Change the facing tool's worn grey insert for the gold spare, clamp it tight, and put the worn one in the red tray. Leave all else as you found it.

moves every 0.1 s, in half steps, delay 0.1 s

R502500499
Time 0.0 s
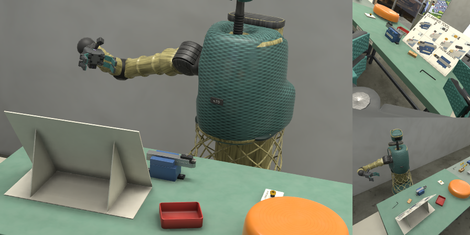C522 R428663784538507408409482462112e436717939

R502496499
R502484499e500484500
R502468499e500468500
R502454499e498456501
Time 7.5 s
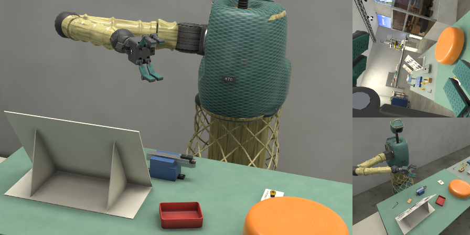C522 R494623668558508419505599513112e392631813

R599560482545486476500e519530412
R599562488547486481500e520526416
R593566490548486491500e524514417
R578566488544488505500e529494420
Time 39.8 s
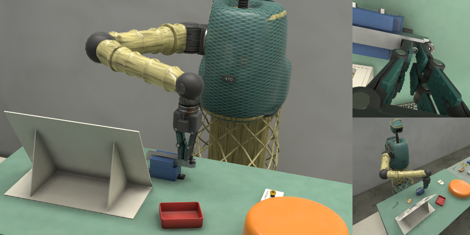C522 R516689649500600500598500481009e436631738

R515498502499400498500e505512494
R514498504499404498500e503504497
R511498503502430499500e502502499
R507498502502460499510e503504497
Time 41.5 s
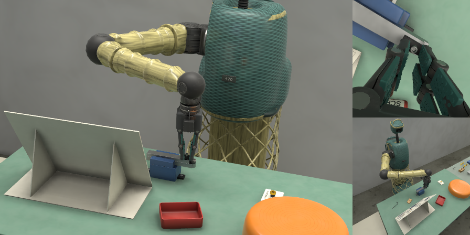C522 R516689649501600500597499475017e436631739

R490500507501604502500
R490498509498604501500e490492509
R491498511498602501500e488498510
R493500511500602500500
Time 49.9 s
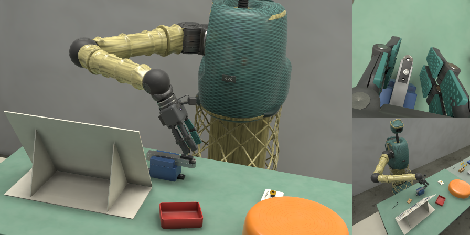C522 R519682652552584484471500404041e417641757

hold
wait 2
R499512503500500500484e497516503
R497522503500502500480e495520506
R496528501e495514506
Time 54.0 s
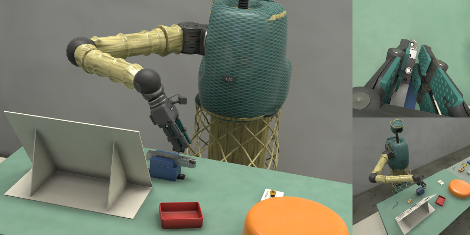C522 R507683655552584483470500404015e410643766

R433504521e471512542
R441508519
R464518511
R488522502
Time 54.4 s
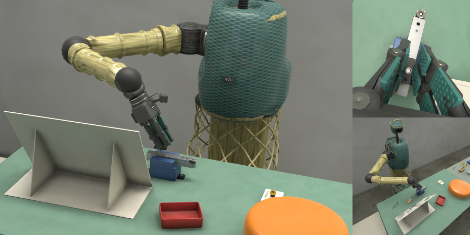C522 R494685659553584484471500404015e406645774

R502520499500500500500
R504514499
hold
R500502500500500500515
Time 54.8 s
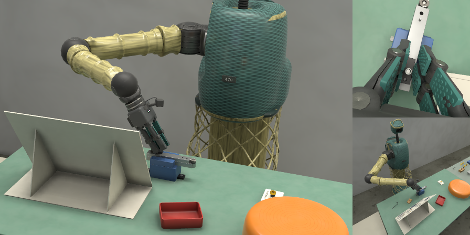C522 R493689659553584484471500404015e406647774

hold
hold
hold
hold
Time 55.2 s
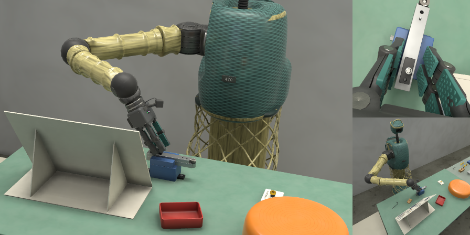C522 R493689659553584484471500404031e406647774

hold
hold
hold
R503500501
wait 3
R502480499
R510464497500502500503
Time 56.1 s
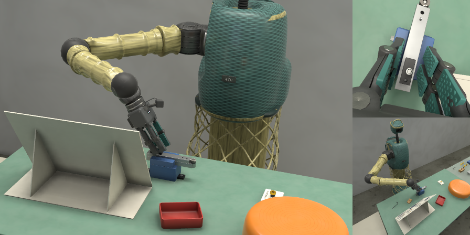C522 R493688659553584485471500404031e406646774

R538464488500508500500
R571480478500516500500
R589492470501522502500e531486451
R591498469499522503506
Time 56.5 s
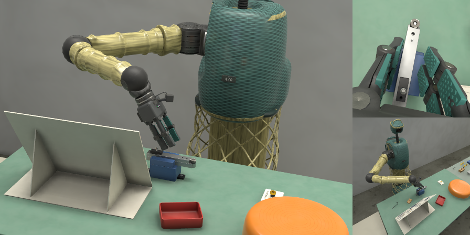C522 R506683655551584480461501408034e410642767

R588498473498520501500
R578500476497520499500
R557506482500516500500
R538510488500510500500
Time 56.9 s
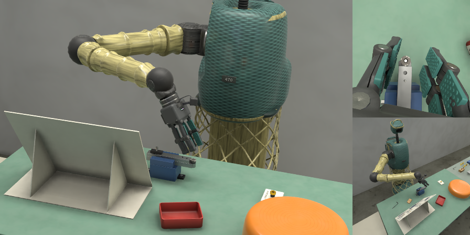C522 R522683650547584473449500414040e417639757

R517506495
hold
hold
hold
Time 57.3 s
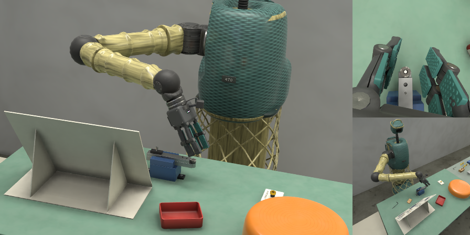C522 R524684649547584471448500415040e418639756

R503514501500500500491
R501530502
R498532501
R498524501e497518503
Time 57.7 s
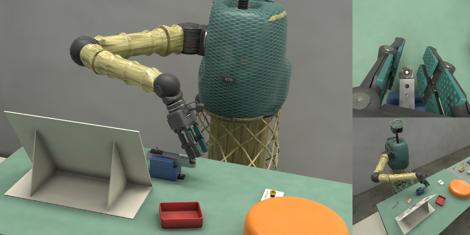C522 R524689650547584472448500415031e418641756

R500512500
R503504501
hold
R502500499500500500469
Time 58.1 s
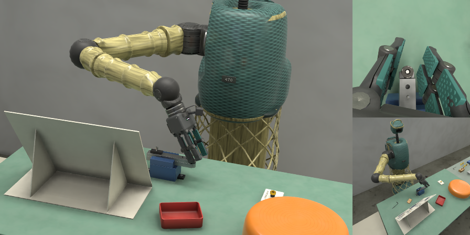C522 R524690650547584471448500415031e418642756

R500500500
hold
hold
hold
hold
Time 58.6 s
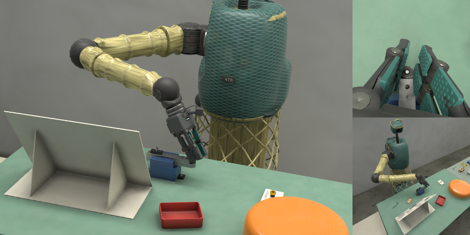C522 R524690650547584471448500415018e418642756

R501490502
R499480503
R483470507
R464470511
R440482517
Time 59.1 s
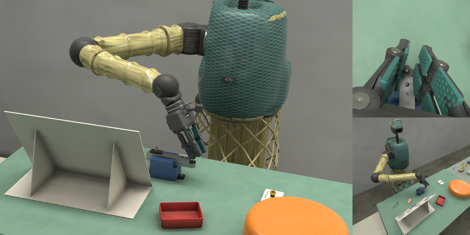C522 R522686650547584471447500415017e415640759

R429494520
R435506518
R450512516
R473520508
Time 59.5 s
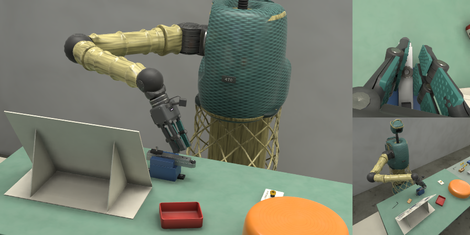C522 R508685654547583471448500415017e409641768

R492520502e494516508
R502514499
R502504499500500500515
hold
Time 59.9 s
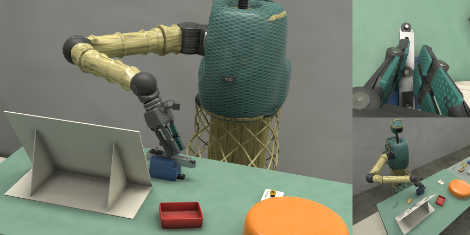C522 R506689655547584472448500415017e408643769

hold
hold
hold
hold
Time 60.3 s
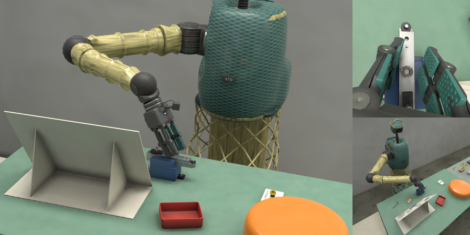C522 R505689655547584471448500415033e408643769

R504476499
R511456496
R545460482500504500503
R582482466501508502505
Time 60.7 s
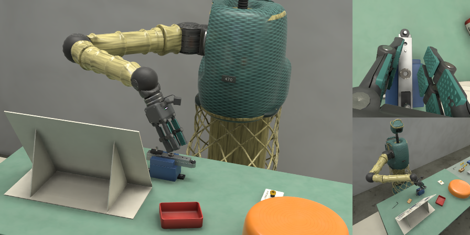C522 R509682654547583471447500415033e410639766

R602496458501510502500e556486424
R604498457498512501504e557490428
R603498460498512501500
R603498460498510501503
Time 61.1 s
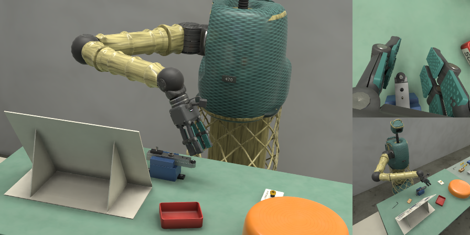C522 R531681644544584467440500420042e423636750

R604502457500510500500
R604500457500510500503
R602498458498510501500e576494436
R602500458498512501504e580496439
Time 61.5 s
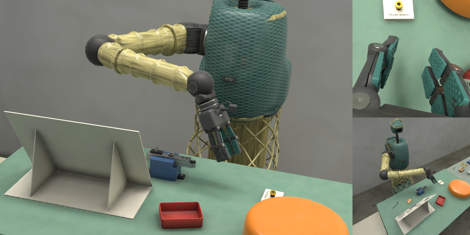C522 R553681635541584465435500424048e439633735

R604502457497512499500
R604500457498510501503
R603504460498510501500
R597514461498510501500
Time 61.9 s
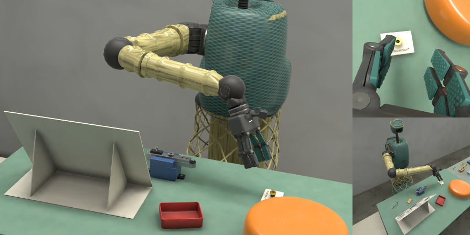C522 R575682626538584462429500429055e459631723

R578540467497508499500
R554562477499506498500
R526562488
R507546496
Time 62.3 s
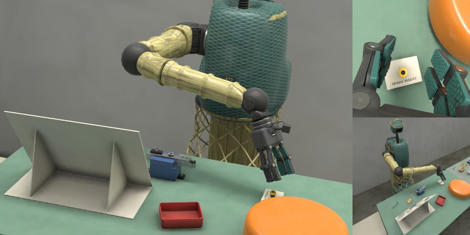C522 R588692621537584460426501433055e471635717

R500526500498500501500
hold
hold
R501500502
R499502503500500500476
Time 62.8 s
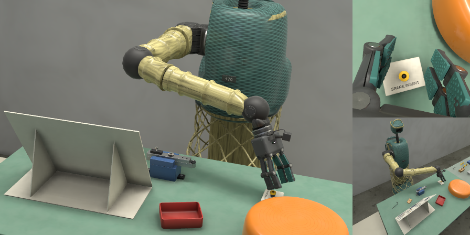C522 R588696621537584460426500433055e471637717

R495508506
R493516511
R495522510
R497522505
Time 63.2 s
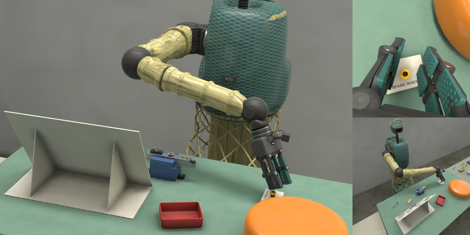C522 R587698622537584460426500433031e470638717

R500520500e498516501
R500516500e498516501
R500510500
hold
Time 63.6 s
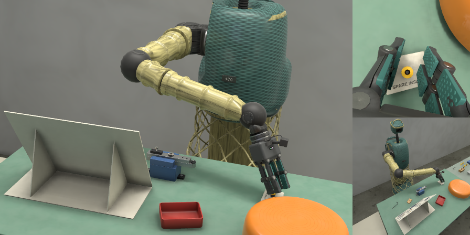C522 R587702623537584460426500433031e470641717

R501500502500500500469
hold
R500500500
hold
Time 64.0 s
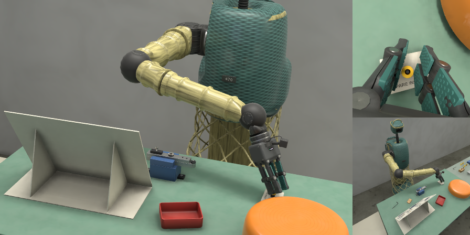C522 R587702623537584460426500433018e470641717

hold
R500500500
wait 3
R498486501
R493468504
R474444512500498500500
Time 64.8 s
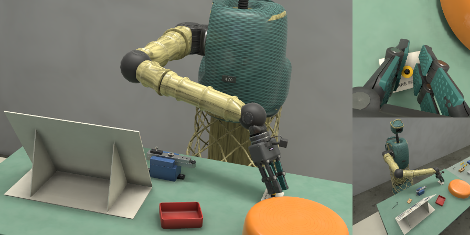C522 R586700623537584460426500433018e469639718

R452428521500494500500
R431424528500490500500
R421434535502488499500
R411456538502488499500
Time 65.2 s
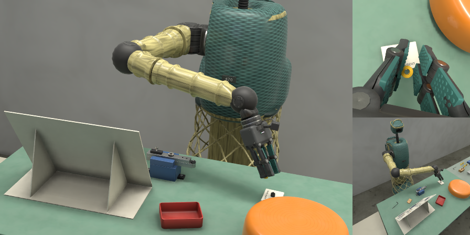C522 R575686628539583461429500429018e456632725

R404476541502488499500e412506555
R398492542502486499500e412518559
R397498545502486499500e415520562
R397500545500486500500
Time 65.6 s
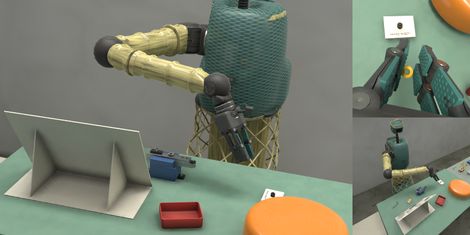C522 R554682636542583465436500423018e437634737

R399500544500486500500
R399500544502486499500
R404502541503486501500
R428514531503490501500
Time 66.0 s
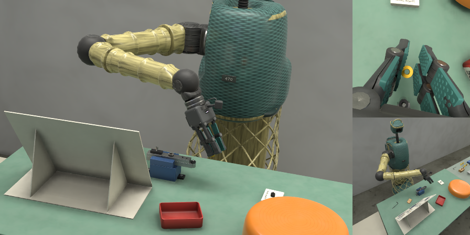C522 R533682646546583469444500417018e421636752

R456524520502494499500
R482526508
R494516502
R501510502
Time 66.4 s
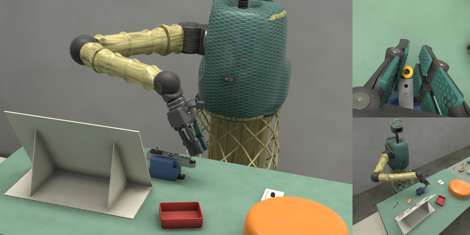C522 R524686649547583471447501415018e418639756

R503506501e500508500
R500506500e500508500
R500504500e500504500
Re500500500
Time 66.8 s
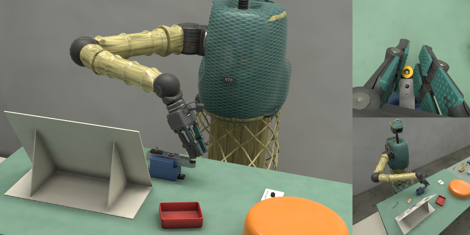C522 R524687650547584471447501415018e418640756

hold
R502500499
hold
hold
R500504500
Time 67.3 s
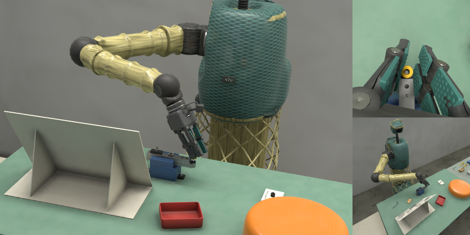C522 R524687649547584471447501415018e418640756

R500506500
R500508500
R500508500
R500510500
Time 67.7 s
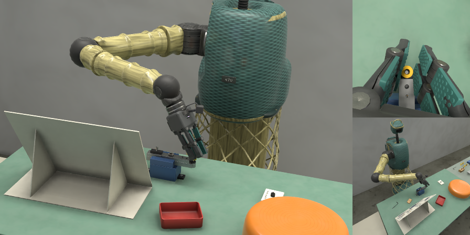C522 R524689649547584471447501415018e418641756

R500510500
hold
hold
hold
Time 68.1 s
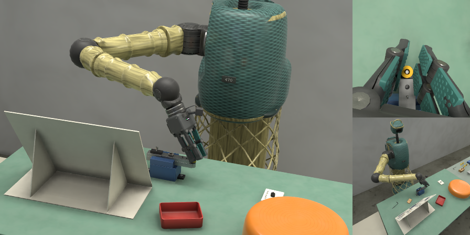C522 R524690649547584471447500415018e418642756

R502502499499500503512
hold
R500502500500500500500
R500500500
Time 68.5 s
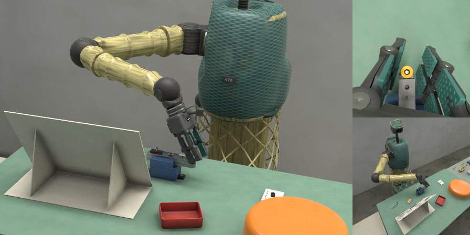C522 R524691649546584471447500415030e418641756

R500492500
R503474501
R491460505500496500500
R464462511500490500500
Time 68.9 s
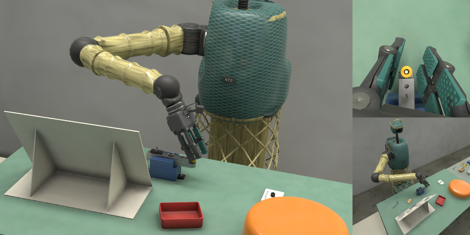C522 R523686650547584471448500415030e417639757

R435474520500484500506
R414488527500480500500e462516552
R409494531500478500504e462522554
R413498529502478499500
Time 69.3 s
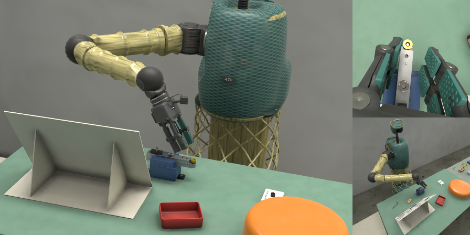C522 R507682655550584478460499408039e410641767

R426498523502480499500
R445500517500484500500
R466500511500490500500
R485500505
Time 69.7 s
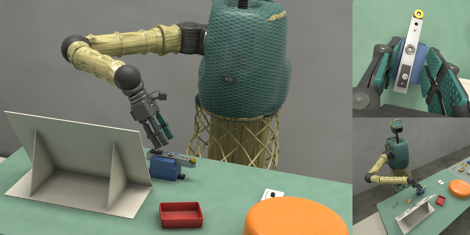C522 R494682659553583484471500404039e406643774

hold
hold
hold
R501516502501500502482
R501530502
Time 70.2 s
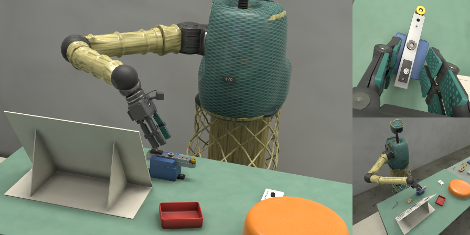C522 R493682659553584484471500404038e406643774

R500534500
R500524500
R500514500
hold
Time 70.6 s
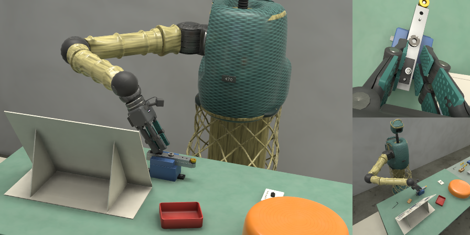C522 R493689659552584484471500404021e406646774

hold
R501500502500500500479
hold
hold
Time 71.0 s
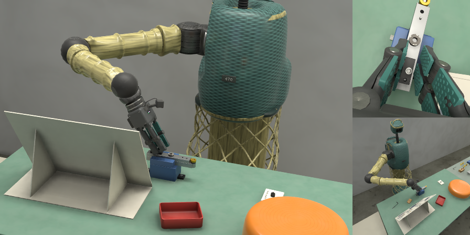C522 R493689660552584484471500404016e406646774

R502498499
hold
hold
hold
R502480499
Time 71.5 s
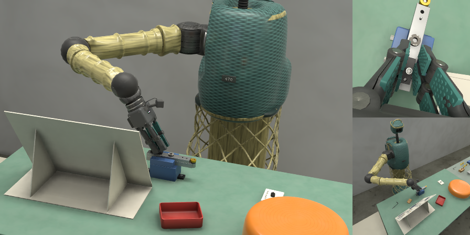C522 R493689659552584484471500404015e406646774

R508462498
R532464490
R562480483e523496459
R581494477
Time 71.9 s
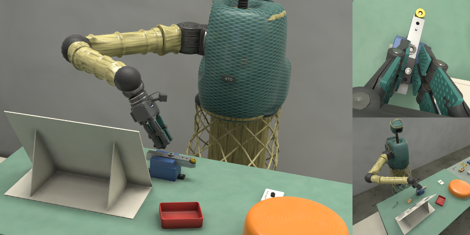C522 R500683658552584484471500404015e408643769

R582498474
R576498476
R567500481
R543506489
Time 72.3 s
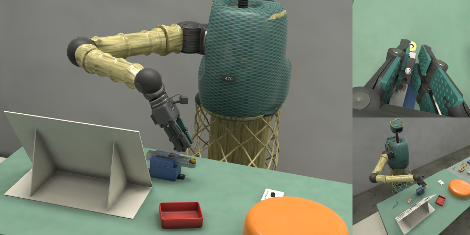C522 R516683652552584484471500404015e416642759

R520510496
R504510499
R500508500
R500506500
